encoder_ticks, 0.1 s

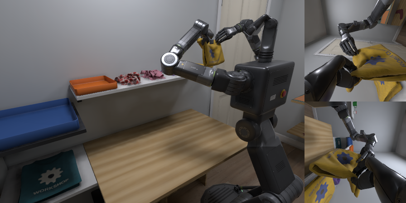R joints 96 49 -38 105 113 -75 -53, 393 -129 1439, 69 37 -62, -34 92 17, 2, tips 15 40 124, 21 57 126, 4 57 125, -12 51 122, -27 53 110. L joints 107 39 -55 111 91 -59 -20, 403 10 1441, 72 -32 -62, 13 94 -33, 4, tips 16 -39 124, 21 -58 126, 4 -57 125, -13 -52 122, -28 -54 109. Torso joints 387. Base. Camera -481 967 1493, 81 -47 -35, -52 -85 -5
3144,2601,1621,3248,3339,1195,1443,2,15,40,124,21,57,126,4,57,125,-12,51,122,-27,53,110,3267,2487,1421,3314,3088,1379,1818,4,16,-39,124,21,-58,126,4,-57,125,-13,-52,122,-28,-54,109,387,0,0,2048

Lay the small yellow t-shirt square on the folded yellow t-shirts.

3176,2575,1616,3158,3334,1152,1401,0,16,46,122,21,52,124,5,55,124,-12,51,122,-27,53,110,3286,2432,1415,3225,3089,1370,1775,0,17,-51,120,20,-49,123,4,-54,124,-13,-52,122,-28,-54,109,387,0,0,2048
